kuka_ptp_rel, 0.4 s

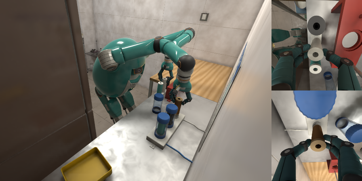R joints 154 -19 124 99 83 94 -42, 532 -135 141, 1 20 -98, -100 3 -1, 29, tips 0 -21 145, 12 25 146, -12 24 146. L joints 137 67 -90 139 -74 75 95, 332 107 107, 1 0 -100, 100 -5 1, 28, tips 0 22 144, 12 -24 146, -12 -23 146. Torso joints 358. Base. Camera 678 -773 565, -48 70 -52, 80 59 5

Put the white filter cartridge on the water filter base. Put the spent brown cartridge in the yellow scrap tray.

R: PTP_REL {A1 5.73, A2 4.92, A3 -2.98, A4 -4.27, A5 -7.12, A6 5.81, A7 1.64}
R: GRIP(13.1)
L: PTP_REL {A1 6.92, A2 2.54, A3 5.73, A4 -4.60, A5 12.11, A6 6.72, A7 -4.68}
L: GRIP(13.1)
